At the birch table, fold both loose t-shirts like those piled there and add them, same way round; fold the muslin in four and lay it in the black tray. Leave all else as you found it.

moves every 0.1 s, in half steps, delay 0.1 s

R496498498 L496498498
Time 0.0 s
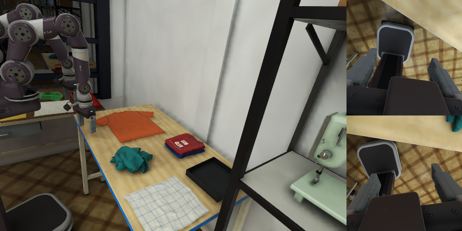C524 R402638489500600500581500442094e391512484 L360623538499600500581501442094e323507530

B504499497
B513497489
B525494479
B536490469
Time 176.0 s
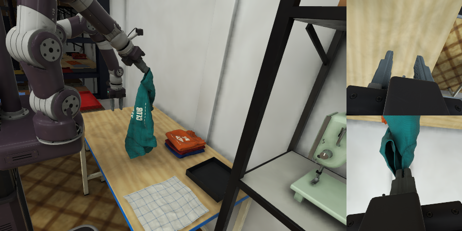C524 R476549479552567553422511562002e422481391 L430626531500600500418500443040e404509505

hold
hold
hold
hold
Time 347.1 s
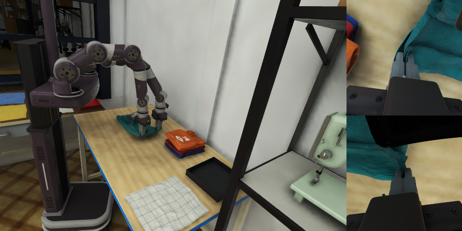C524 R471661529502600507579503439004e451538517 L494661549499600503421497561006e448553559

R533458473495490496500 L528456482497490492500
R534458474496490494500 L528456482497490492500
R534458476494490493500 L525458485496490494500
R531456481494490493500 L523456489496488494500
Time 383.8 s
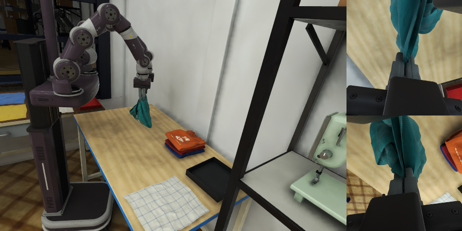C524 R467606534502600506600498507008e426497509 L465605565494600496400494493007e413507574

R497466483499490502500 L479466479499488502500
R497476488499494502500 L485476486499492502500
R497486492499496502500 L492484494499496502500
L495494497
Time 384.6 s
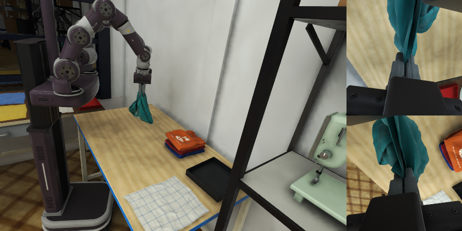C524 R466599531499600505599500515008e423493505 L461599561493600495401493485007e408502573

hold
hold
R497500501 L497498501
hold
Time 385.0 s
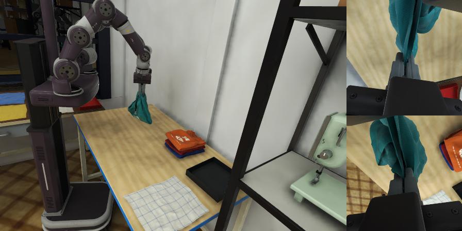C524 R466599531499600505599500514008e423493505 L461599561493600495401493485007e408502573

hold
hold
hold
hold
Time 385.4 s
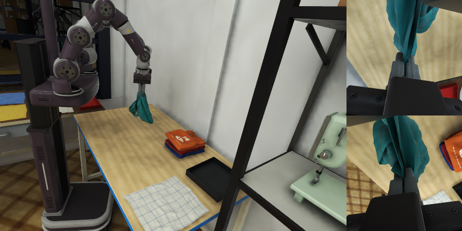C524 R466599531499600505599500514008e423493505 L461599561493600495401493485007e408502573

hold
hold
hold
hold
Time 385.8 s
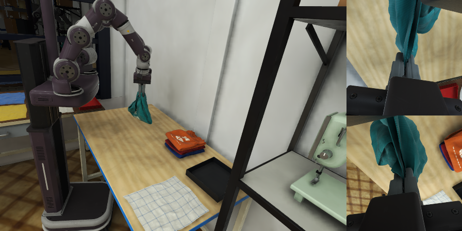C524 R466599531499600505599500514008e423493505 L461599561493600495401493485007e408502573

B502496502
B505489508
R500498496500498500500 B509480514
B514471519
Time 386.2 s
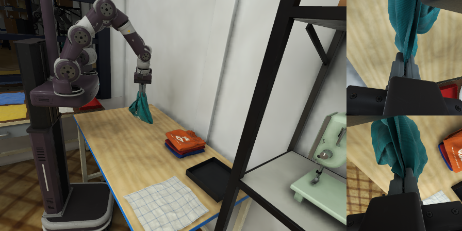C524 R467599531499600505599500516008e424493504 L462599560494600494402493483007e409502571

B518464524
B521458529
B523452533
B526447536
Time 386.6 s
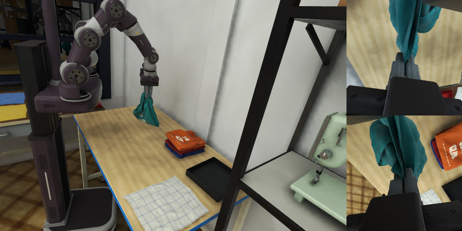C524 R480599522499600505597500526008e440493491 L472599551494600494404493474007e418502557

B528444539
B529441541
R501500498 B530440541
B530440541
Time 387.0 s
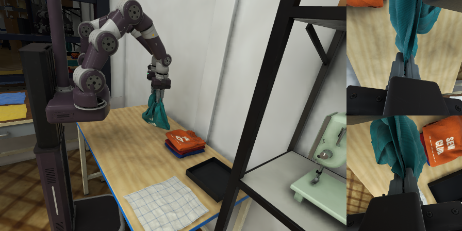C524 R495599514498600505593500536008e456493481 L484599542495600493407493464007e428502544

B529442540
B528444539
B527447536
B524453533
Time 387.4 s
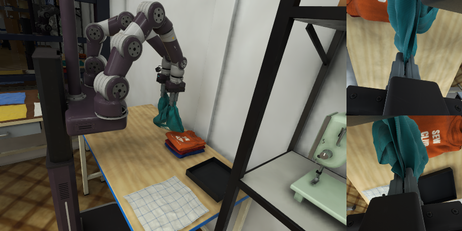C524 R514599507497600505588500548008e479493470 L499599534495600493412493453007e443502529

B520459529
B517465524
B513472519
B509480513
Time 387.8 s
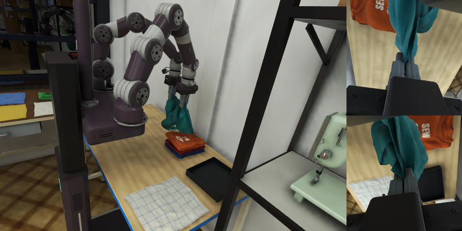C524 R527599504497600505584500555008e496493463 L510599529496600493417493445007e455502519

B505489507
hold
hold
hold
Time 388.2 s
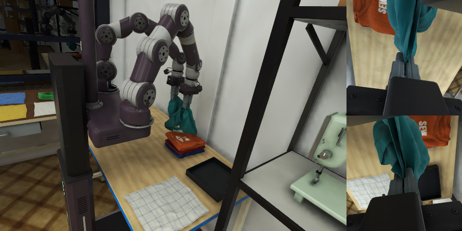C524 R530599504497600505583500556008e501493462 L512599528496600493418493444007e459502516

hold
hold
hold
hold
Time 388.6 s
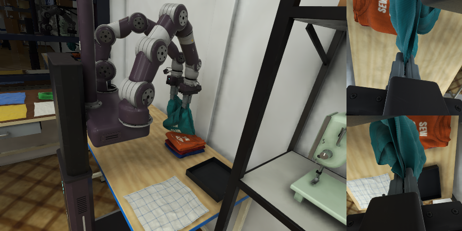C524 R529599504497600504583500556008e501493462 L512599529496600493418493444007e459502517

hold
hold
hold
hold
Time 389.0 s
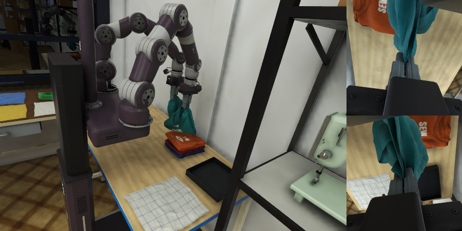C524 R529599504497600504583500556008e501493462 L512599529496600493418493444007e459502517

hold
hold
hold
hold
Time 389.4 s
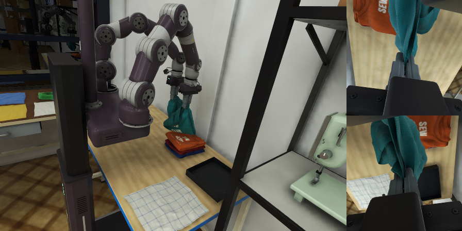C524 R529599504497600504583500556008e501493462 L512599529496600493418493444007e459502517

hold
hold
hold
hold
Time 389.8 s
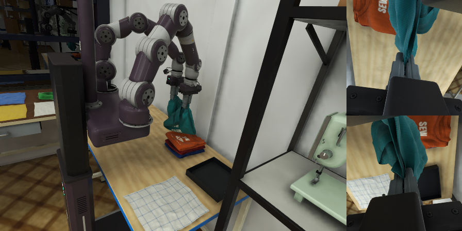C524 R529599504497600504583500556008e501493462 L512599529496600493418493444007e459502517

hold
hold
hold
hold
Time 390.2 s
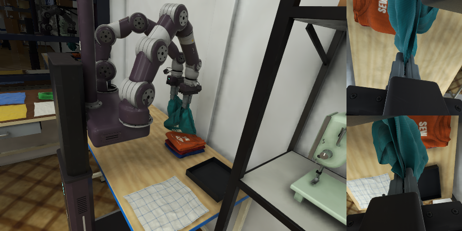C524 R529599504497600504583500556008e501493462 L512599529496600493418493444007e459502517

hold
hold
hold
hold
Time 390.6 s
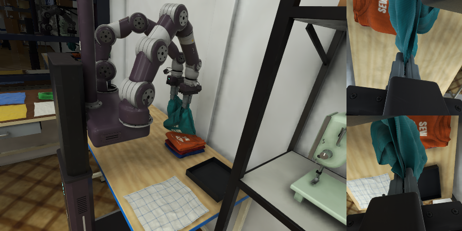C524 R529599504497600504583500556008e501493462 L512599529496600493418493444007e459502517

R489498495501502498500e489504490 L491498496501502498500
R478500490501504498500 L484500492502504496500
R464504483502508496500e490502493 L475504488503508493500e480486491
R455508479502512496500e477488487 L471510486504512491500e480476491
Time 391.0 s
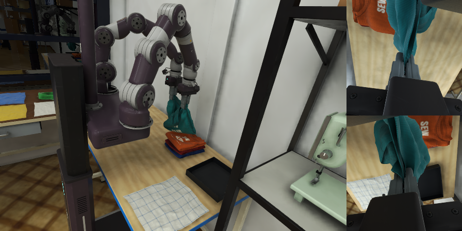C524 R526599503498600505584499554008e499493460 L510599528498600494416495446007e456503516

R455514479503514495500 L473516487505514489500e480484491
R462520482503514495500 L477520489505514489500e480492491
R471524486502514496500 L482526491504514491500e489498495
R479530492504512497500 L488530497503512493500
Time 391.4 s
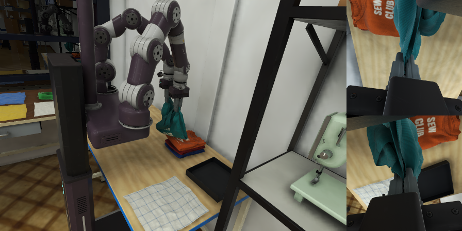C524 R517603499503600507589494545008e494491458 L504603525506600497411504455007e452499514

R485540495503508499500 L494538499503508495500
R489546495500506500500 L496546500501506498500
R496538498 L500538500
R504526502501500498500 L505526503501500498500
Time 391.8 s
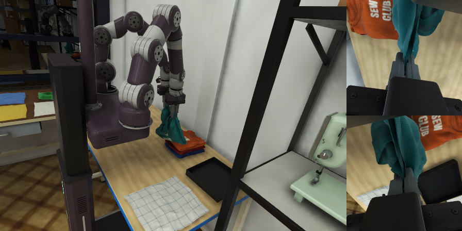C524 R515613498504600507592494539008e495494463 L503613525508600498408506461007e454502514

R516516508502496496500 L514518507502496496500
R529512514502494496500 L523510513502494496500
R542508520502494496500 L535506519502494496500
R548504525502494496500 L542504522502494496500
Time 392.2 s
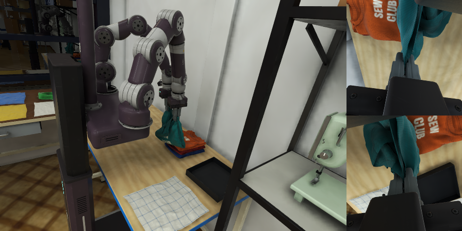C524 R520617500506599508590491542008e499498467 L507616528510599499410509458007e459505516

R541500522 L535502519
R529498514501498498500 L523500511501498498500
R514498504501498498500 L509498504501498498500
hold
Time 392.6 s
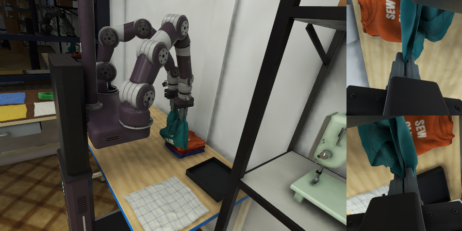C524 R528617505506599509589490544008e503501469 L515617531511599499411510456007e463508518

hold
hold
hold
hold
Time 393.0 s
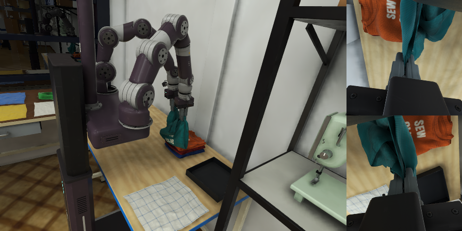C524 R528617505507599509589490545008e503501469 L515617531511599500411510455007e464508518

R498498499
R500498500 L499498497
R504500502 L502500501
R509504504500498500500 L507502503500498500500
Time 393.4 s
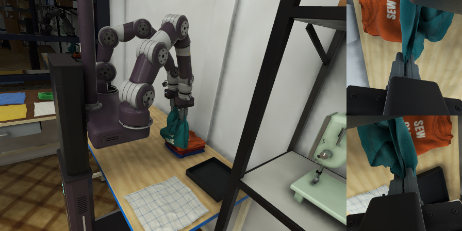C524 R528617505507599509589490545008e503501469 L515617531511599500411510455007e464508518

R516508508 L514508507
R523512513500496500500 L522512510500496500500
R528516516500496500500 L524514514
R531518515500496500500 L524518514500496500500
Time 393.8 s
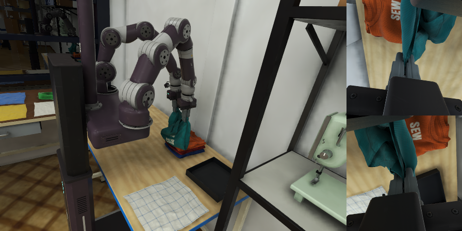C524 R533620507506599509588491547008e506504471 L519620533511599500412510453007e467510519

R530518516500496500500 L524520514500494500500
R530518516500496500500 L524518514500494500500
R528520516502496501500 L524518514500496500500
R526520515502496501500 L524520514500496500500
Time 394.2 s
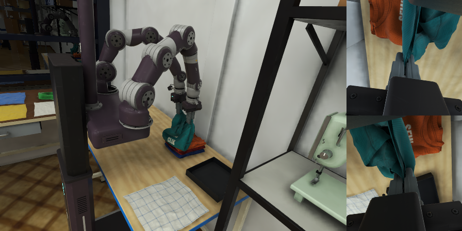C524 R540624511505600509587492549008e512510474 L525624537510599500414509450007e472516522

R527522513499496502500 L524522514499496502500
R527524513 L524524514
R526524515499498502500 L523526513499498502500
R524524516499496502500 L523524513499498502500
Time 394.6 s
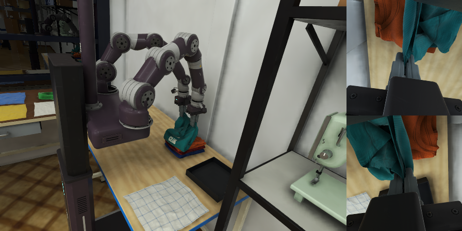C524 R546630515503600508585494551008e517517477 L531630540508600499415507448007e478522525

R523526513499496502500 L521526512499498502500
R523528513499498502500 L521526512499498502500
R523528513499498502500 L519528511499498502500
R521528512498498504500 L520528514497498501500
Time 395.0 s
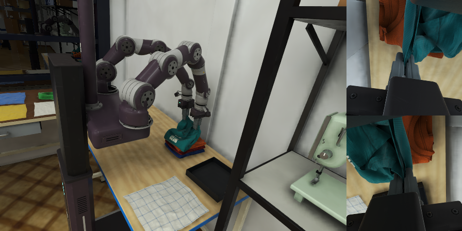C524 R552637518500600507584496554008e521525480 L536636543506600498415504447007e483530527

R519530511496498503500 L518530513496498503500
R518530513496498503500 L517530510498498504500
R518530513498500504500 L517530510498498504500
R517530510498500504500 L515530510498498504500
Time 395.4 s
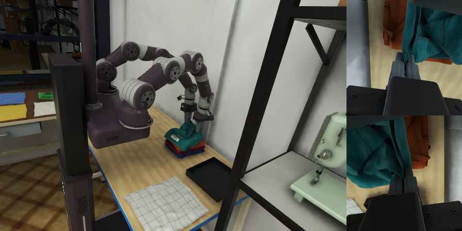C524 R556644521497600504584500555008e525535483 L540643546503600496416500446007e488540530

R514528507498498504500 L512528508496498503500
R511522505 L510524507
R506514505500500500500 L506516505500500500500
R503508504500500500500 L501506503
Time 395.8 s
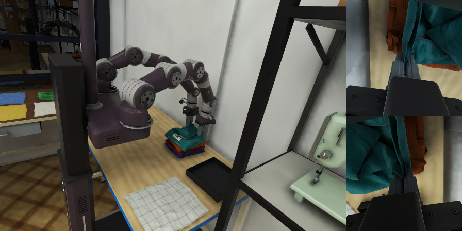C524 R560650523494600503583503555008e528544484 L543650548500600494417497445007e491549532

L498500499500500500500
hold
hold
hold
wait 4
